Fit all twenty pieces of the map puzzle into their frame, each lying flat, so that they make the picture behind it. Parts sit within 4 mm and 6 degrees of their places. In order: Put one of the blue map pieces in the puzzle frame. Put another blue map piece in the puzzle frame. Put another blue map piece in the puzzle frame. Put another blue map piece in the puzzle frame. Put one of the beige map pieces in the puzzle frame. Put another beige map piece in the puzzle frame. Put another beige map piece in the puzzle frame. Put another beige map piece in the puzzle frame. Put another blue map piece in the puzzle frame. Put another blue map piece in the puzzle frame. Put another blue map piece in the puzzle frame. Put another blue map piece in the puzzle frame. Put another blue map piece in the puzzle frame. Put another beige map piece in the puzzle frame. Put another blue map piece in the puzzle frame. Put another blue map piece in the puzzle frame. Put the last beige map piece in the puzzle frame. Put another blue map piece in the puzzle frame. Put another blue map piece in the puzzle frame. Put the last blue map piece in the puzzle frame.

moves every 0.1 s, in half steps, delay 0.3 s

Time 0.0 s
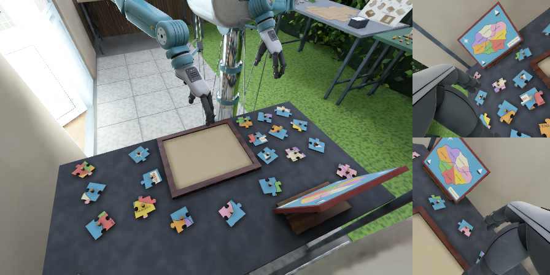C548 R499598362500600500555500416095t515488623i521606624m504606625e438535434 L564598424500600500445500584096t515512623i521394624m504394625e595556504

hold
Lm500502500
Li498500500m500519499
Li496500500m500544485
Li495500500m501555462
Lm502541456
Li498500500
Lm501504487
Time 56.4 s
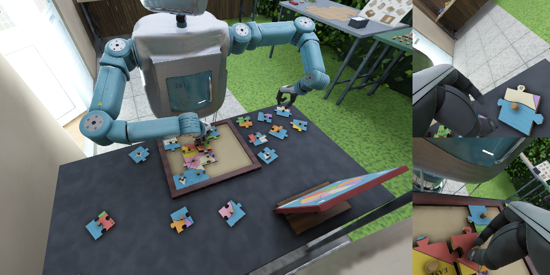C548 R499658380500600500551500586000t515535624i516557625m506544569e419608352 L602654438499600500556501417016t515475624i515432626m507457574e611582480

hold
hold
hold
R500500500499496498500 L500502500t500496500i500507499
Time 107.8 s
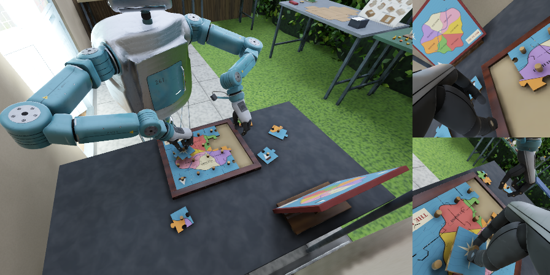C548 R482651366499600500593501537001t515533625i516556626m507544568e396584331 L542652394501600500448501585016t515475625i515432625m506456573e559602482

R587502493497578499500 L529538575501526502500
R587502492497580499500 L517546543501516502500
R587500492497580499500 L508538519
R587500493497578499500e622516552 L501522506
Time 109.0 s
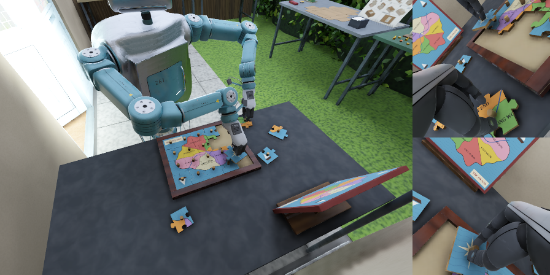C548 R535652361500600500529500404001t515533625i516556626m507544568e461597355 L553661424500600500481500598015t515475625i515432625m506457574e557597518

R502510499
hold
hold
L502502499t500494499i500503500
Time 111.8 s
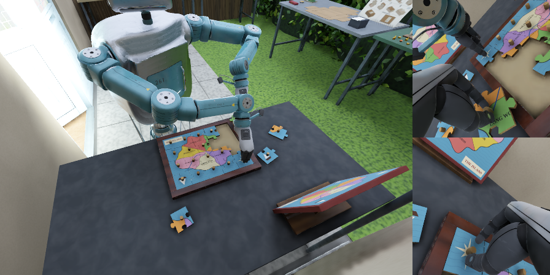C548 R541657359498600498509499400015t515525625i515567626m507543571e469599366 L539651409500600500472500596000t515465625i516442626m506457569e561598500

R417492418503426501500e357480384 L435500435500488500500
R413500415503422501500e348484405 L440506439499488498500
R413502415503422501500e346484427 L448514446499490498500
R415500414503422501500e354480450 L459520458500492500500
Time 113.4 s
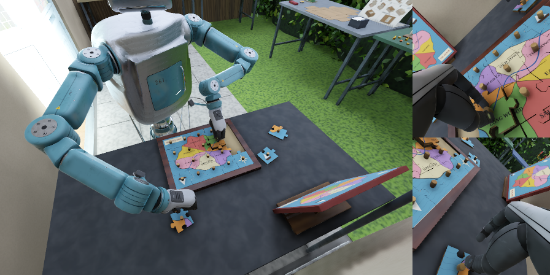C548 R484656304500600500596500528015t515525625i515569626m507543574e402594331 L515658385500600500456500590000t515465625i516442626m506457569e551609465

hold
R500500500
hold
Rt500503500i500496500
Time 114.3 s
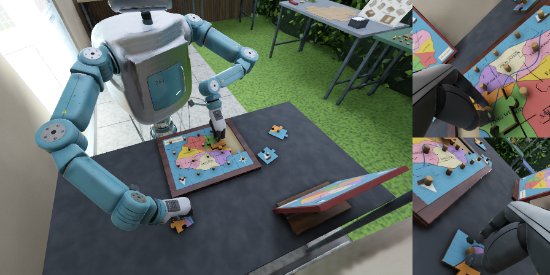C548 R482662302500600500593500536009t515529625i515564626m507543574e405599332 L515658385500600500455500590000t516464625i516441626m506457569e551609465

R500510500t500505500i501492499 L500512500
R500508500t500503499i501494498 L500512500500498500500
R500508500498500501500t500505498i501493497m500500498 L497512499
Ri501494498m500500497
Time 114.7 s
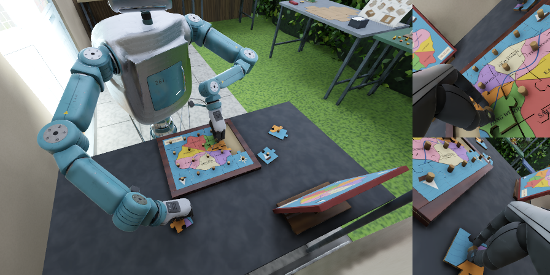C548 R482664302500600500593500536001t515533625i516557627m507543574e405600332 L515659385500600499455501589000t516464625i516441626m506457569e551610465

hold
Rm500500497
hold
Lt500495498
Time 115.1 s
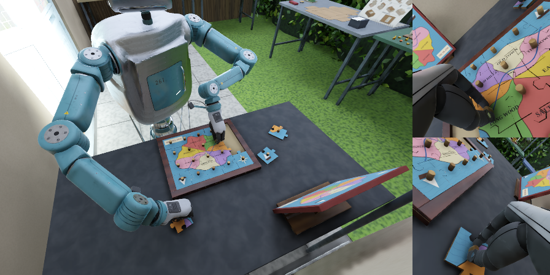C548 R482665302500600499593500536001t515533625i516556626m507543572e406600332 L514661385500600499455501589000t516464625i516442626m506457569e550611465

Lt500498499i500502499
L500500500t500501500i500499500
hold
R500502500 Lt500502500i500498500
R501488502 Lt501502500i500498500
R503466505500502500500 L502498499t500504500i499496500
R517444523500516500500 L505484497t500508500i499492500m500500502
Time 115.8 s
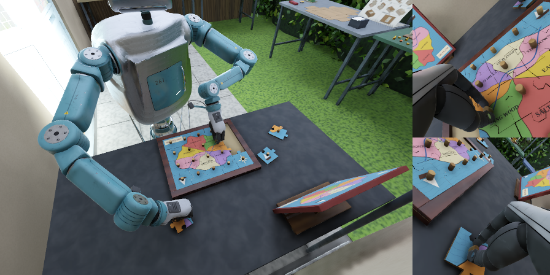C548 R482665302500600499593500536001t515533625i516556626m507543569e406600332 L514661385500600499455501589002t515465625i516440626m506457569e550611465

R534430550500534500500 L509466495499504498500t499508499i499493499m500501503
R549446569500546500500e470456496 L532460492500516500500m500501503
R554474578500552500500e494468497 L561468487500526500500t500502500m500500502
R557496583502554499500 L581476486500532500500m500500502
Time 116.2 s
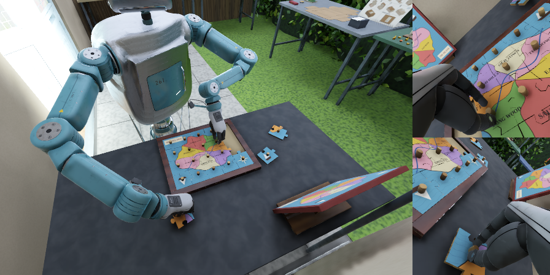C548 R485655307499600499597501525001t515533625i516556626m507543569e401595331 L515658385500600499456501590012t515473625i515433626m506457570e551609465

R557500585502554499500 L588484495500536500500m500499502
R559500584502556499500 L596492509500536500500
R563500586502560499500 L606498520500534500500
R569500597501566497500 L618500529500536500500
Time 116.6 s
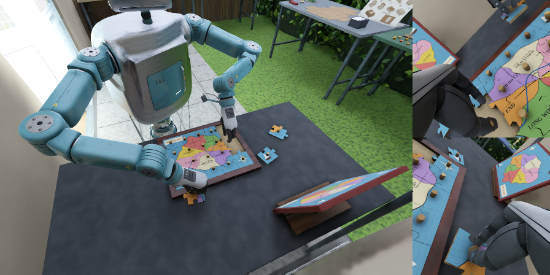C548 R497652324499600499599501488001t515533625i516556626m507543569e403591331 L530652382500600500476500597016t515475625i515431625m506457573e556602473

R575498605499572498500 L627500538500538500500
R580498609499576498500 L631500549500536500500
R581500611499578498500 L628500556499534498500
R578500610500576500500t502505499m500501499e662520592 L624502560501534497500
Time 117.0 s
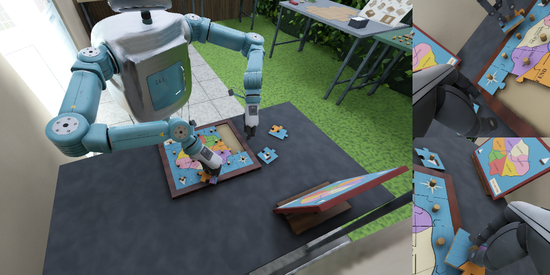C548 R511652343499600500584501445001t515533625i516556626m507543569e422595333 L554652388500600500501500600016t515475625i515431625m506457574e560598483

R573502606500572500500e646516610 L616508558502532499500
R563512591500562500500e618516613 L595524549500524500500
R548526572500546500500 L567540536499518498500
R527530542499526498500 L538544520
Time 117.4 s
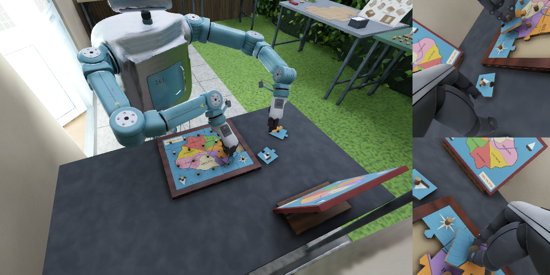C548 R526652363500600500549501413001t515533625i516556626m507544569e447599344 L578652398500600500522500598016t515475625i515431625m506457574e560598487

R512528518499512498500 L515534508501504497500
R503516505 L503520501
hold
hold
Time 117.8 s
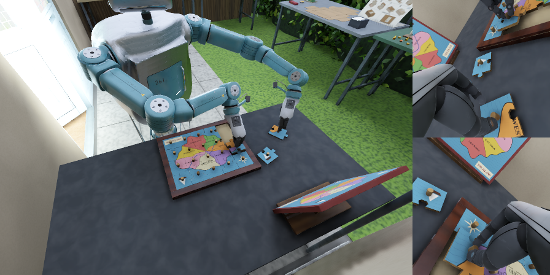C548 R535657375500600500522500402001t516533625i516556626m507544568e466603363 L590660404500600499532501595016t515475625i515431625m506457574e559601482

hold
Lt500498500
R500500500498500501500 L500502500t500494500i500504500
R500500500496498500500 L502508499501500502500
R503502501496496500500 L502512499t500494500i500504500
R502508499 L500512500t500495500i500504500
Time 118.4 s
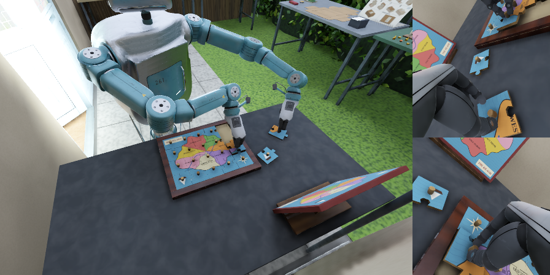C548 R535658376500600500521500402001t516533625i516556626m507544568e466604365 L590661404501600500532500595015t515474625i515431625m506457574e558603481

R500510500 L500510500t500495500i500504500
R498512501 L500508500t500495500i500505500
R500512500 L500506500t500495500i501505500
R502510499 L500506500t500494499i501505500
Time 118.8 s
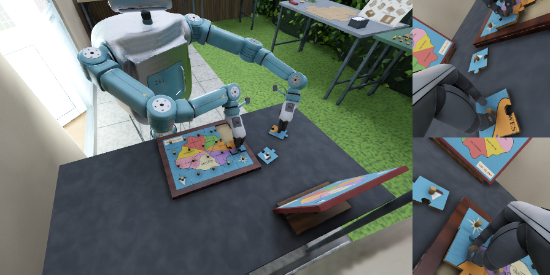C548 R536659376500600498523498403001t516533625i516556626m507544568e467604365 L591663404500600500532500595006t515467625i515436625m506457574e558603480

R502506499 Lt500497499i500502499
Lt500496498i500504498m500500498
Lm500500497
Lm500500497
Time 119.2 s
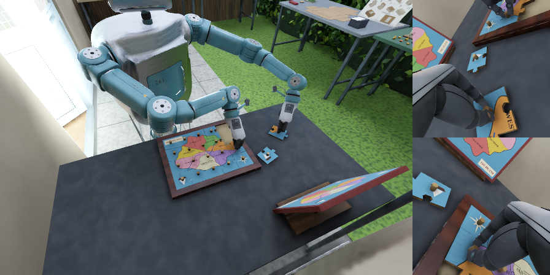C548 R536661376500600498523498403001t516533625i516556626m507544568e466606366 L591664404500600500532500595000t515463625i516440626m506457574e558604480

Rt500505499i500496499 L500500500m500500497
Rt500502499i500498499 L502484499500498500500
Rt500499500i501500500 L506462499500496500500
Ri500501500 L528442494500480500500e510464506
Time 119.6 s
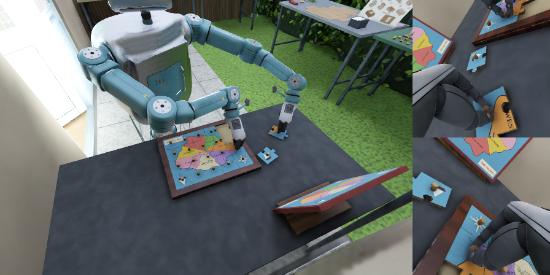C548 R536661376500600498523498403001t516533625i516556626m507544568e466606366 L591665404500600500532500595000t515463624i516440625m506456571e558604479

Rt500498500i500502500 L557432487500456500500
Rt500498500i499502500 L576448481500438500500
Rt500496500i499504500 L582476478500428500500
R496486497500498500500t500492500i499511499m500500502 L574496478500422500500
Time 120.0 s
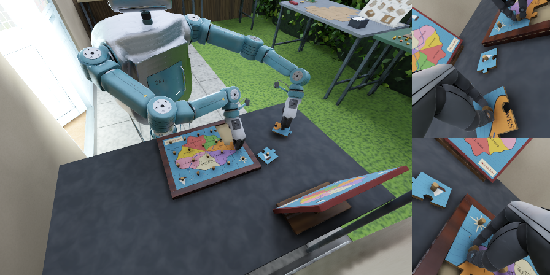C548 R536661376500600498523498403003t516532625i516557627m507544568e466606366 L595656403500600500523500597000t515463624i516440625m506456570e559601480

R492466493500494500500t500487500i500515499m500499504 L566500480499420498500m500500498
R467456477500476500500t500484499i500518499e465472439 L553500480499422498500
R434458458500452500500t500483500i500518500m500499503e421468397 L539500479499422498500
R408466440500434500500t500489500m499500502e382468375 L522500477501420497500
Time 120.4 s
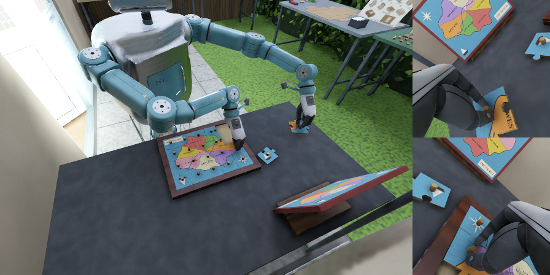C548 R535658375500600498524498403016t516523625i515567626m507544570e466604364 L612651398499600500464499593000t515463624i516440625m506456569e559595474

R397470436501426502500t500496500e355468381 L504502477501420497500
R397460436501424502500m500501501e338460399 L482502483500422500500
R399442439501426502500e327446421 L462500484500422500500
R402426442501428502500 L431498485500420500500
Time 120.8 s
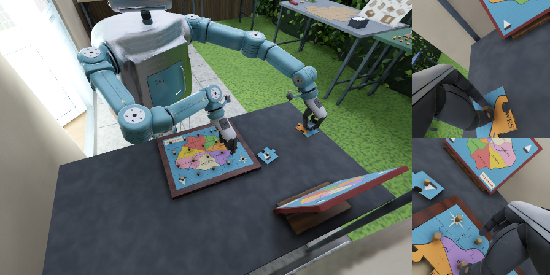C548 R521651366501600497556497417039t515508625i515584626m506543573e451599347 L617651394499600500424499565000t515463624i516440625m507456568e557592469

R407416441502432504500 L404500486499420498500e484480463
R412408443501434502500 L381502490499426498500e484482466
R417404447503436501500 L366500493500436500500e482488462
R419402446503438501500 L358500495501446502500
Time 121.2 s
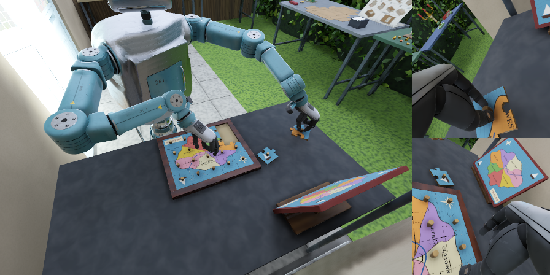C548 R500639354501600498590498457040t516509624i515584626m506544574e417590331 L607651391499600500401499514000t515463624i516440625m507456568e555589462

R420398445501440502500 L357500496501452502500
R419400448501440502500 L356502499502460504500
R420402450501440502500 L354502500502464504500e471508459
R427412453503444501500 L355502501502470504500e468508454
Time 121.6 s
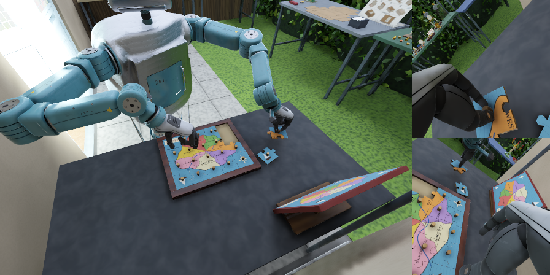C548 R482619343501600499600499500040t516509624i515584626m506544574e389580332 L580651390501600499404501471000t515463624i516440625m507456568e551586456

R436426457500450500500 L355502501502472504500e462492450
R451448468500462500500 L368510501502478504500e457484450
R468466479501474502500 L389520501502482504500e457492455
R483482489501486502500 L424530503502488504500e469506469
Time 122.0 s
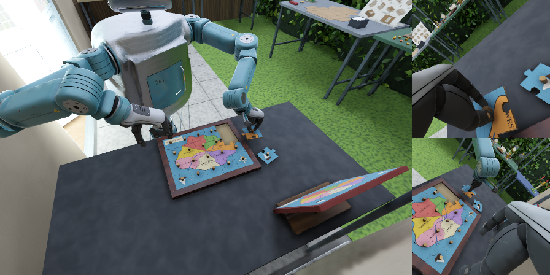C548 R466600334501600500592499539040t516509624i515584626m506544574e380577335 L550651391501600499414501449000t515463624i516440625m507456568e546587448

L458534502
L484524500501498502500
hold
L498502501
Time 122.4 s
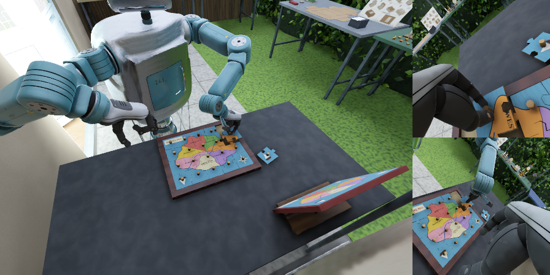C548 R460594330501600500584499554040t516509624i515584626m506544574e381575335 L531656392501600500420501439000t515463624i516440625m507456568e538586439

hold
hold
hold
L500502500499500503500t501496499i500503499
L501504497500500504500
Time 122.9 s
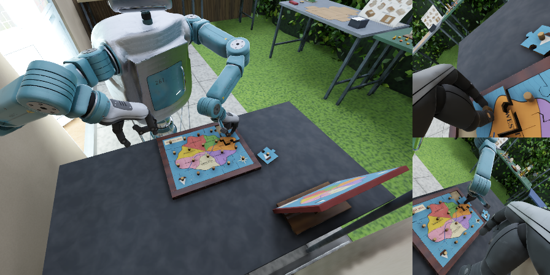C548 R460594330501600500584499554040t516509624i515584626m506544574e381576335 L529658392500600500421500439000t515463624i516440625m507456568e536588438

L499508498
L500510500
L500512500
L502512499
L500512500
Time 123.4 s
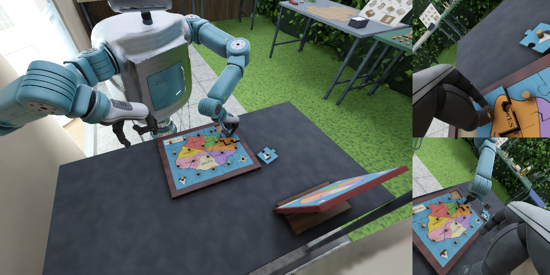C548 R460594330501600500584500554040t516509624i515584626m506544574e381576335 L529659391498600500421499439000t516463624i516440625m507456568e537589438

L500508500
Le501510502
hold
hold
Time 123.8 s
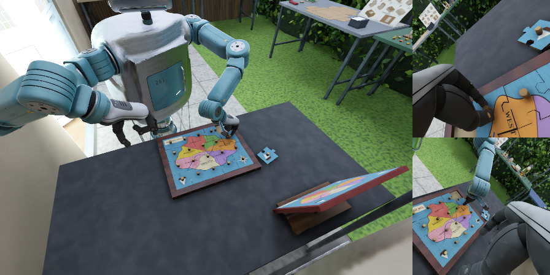C548 R460594330501600500584500554040t516509624i515584626m506544574e381576335 L529661391498600500421499439000t516463624i516440625m507456568e536590438

hold
Lt500498500i500502500
L500500500t500499500i500501500
Lt500501500i500499500
Lt500502500i500498500
Lt500502500i500498500
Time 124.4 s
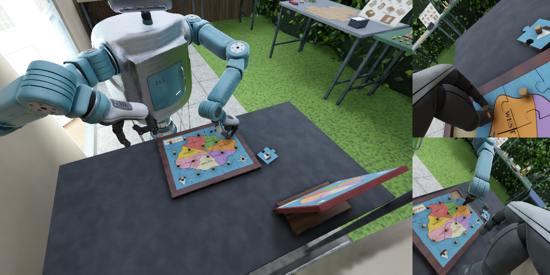C548 R460594330501600500584499554040t516509624i515584626m506544574e381576335 L529661391498600500421499439001t516463625i515439625m507456568e536591438

L502496499t500503500i500497500
L505482497500502500500t500509500i500493500m500500502
L515464494500508500500i500494500m500501503
L543456479500524500500t500507500i500497500m500501504
